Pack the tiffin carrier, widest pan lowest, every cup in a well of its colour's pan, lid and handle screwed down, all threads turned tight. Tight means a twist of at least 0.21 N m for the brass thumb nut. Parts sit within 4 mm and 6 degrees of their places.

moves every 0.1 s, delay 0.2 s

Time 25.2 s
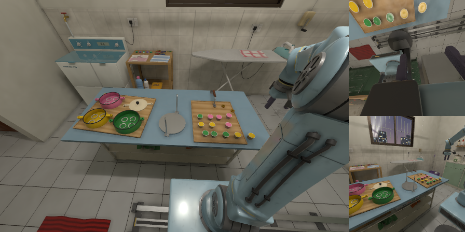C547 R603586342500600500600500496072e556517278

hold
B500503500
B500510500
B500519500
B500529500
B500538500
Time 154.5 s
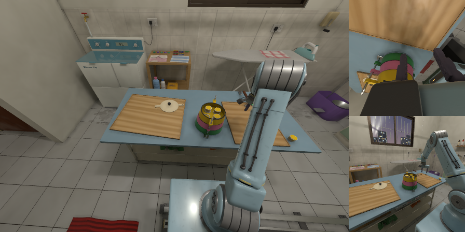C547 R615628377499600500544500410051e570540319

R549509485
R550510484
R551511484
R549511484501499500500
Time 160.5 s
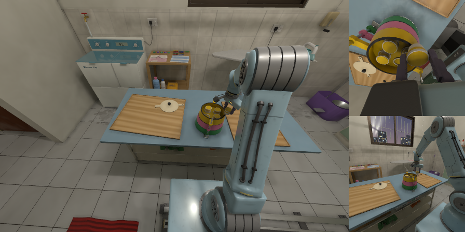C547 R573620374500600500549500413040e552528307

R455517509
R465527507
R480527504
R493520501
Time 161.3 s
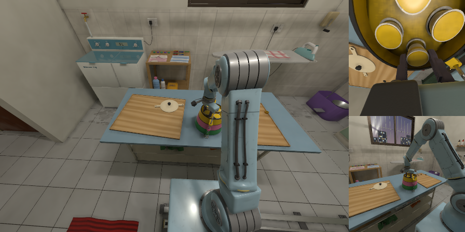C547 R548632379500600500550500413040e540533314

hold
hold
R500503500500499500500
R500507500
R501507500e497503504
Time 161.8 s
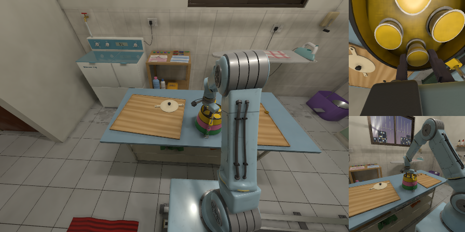C547 R548632379500600500550500413040e540533314

R501504500500500501506
hold
hold
hold
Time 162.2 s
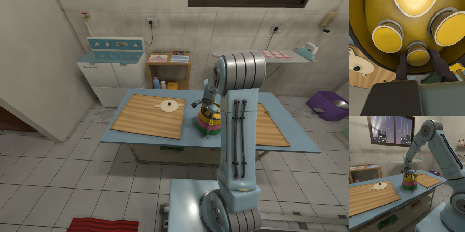C547 R548635379499600500551500414046e539534315

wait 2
R499492501
R499483501500499500500
R496476503501496499500
R490475508501492499500
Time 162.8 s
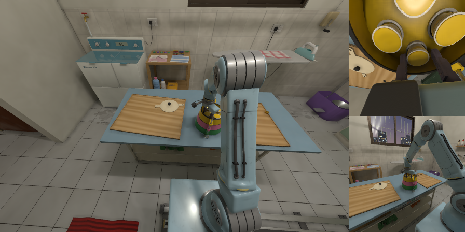C547 R548634379499600500551500414046e539533315

R476483517502482498500
R463491527503473497500
R456499531503469496500
R455504532504469496492
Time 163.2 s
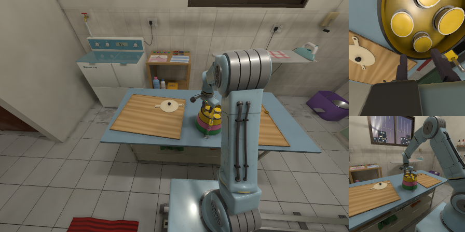C547 R543624383501600502563501422046e538532312

R455508532504474498500
R455510531503481499500
R455513531503485500500
R456514531503486500500
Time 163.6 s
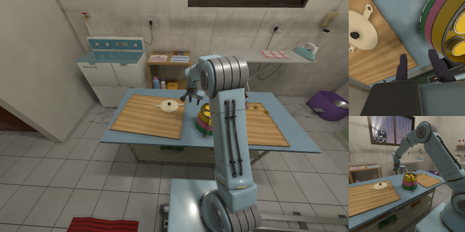C547 R524625396504600508590500456039e531538319

R457515531503486500500
R457517531502485499500
R458521530502485499500
R461526530503486500500
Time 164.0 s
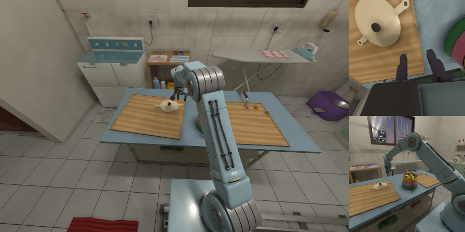C547 R504631409502599512598501478038e523551330

R468532527503487500500
R475535522503487500500
R486530514502491500500
R495521508501495500500
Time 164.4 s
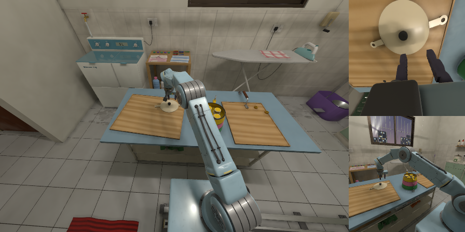C547 R487642422500599516600500500038e515569340

R499512504
R500505501
hold
R501501500
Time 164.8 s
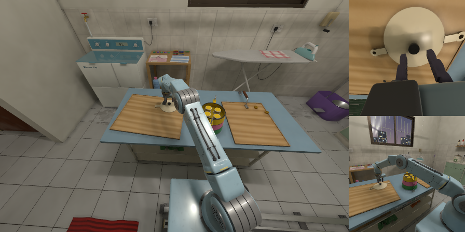C547 R483652426499599517600500509038e513579344

hold
hold
hold
R500508501
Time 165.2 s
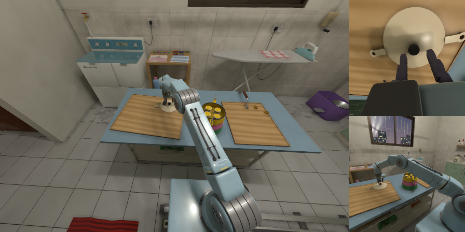C547 R483652426498598517600500509038e513579344

R500516502500499501500
R501520503
R502516502
R501511502
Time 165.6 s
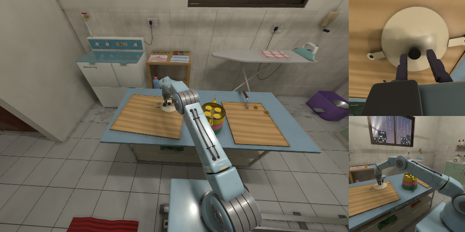C547 R483657426497598517600501510038e514581345

R500505501
R500503501500500500462
hold
hold
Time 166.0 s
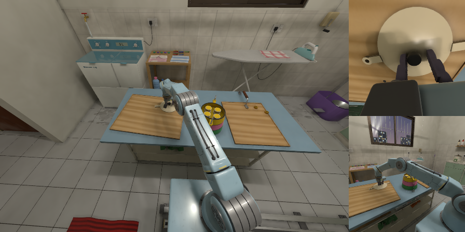C547 R484660427497598517600501510038e514584346

hold
R500503500
hold
hold
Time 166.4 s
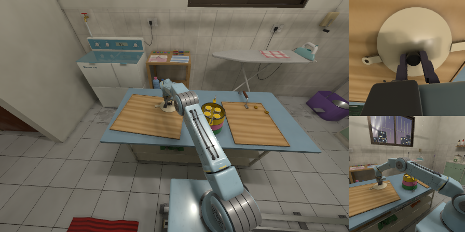C547 R484660427497598517600501510025e514584346

hold
R499495500
R500485500500499500500
R504466498500494500500
R509454495500488500500
R518452490500484500500
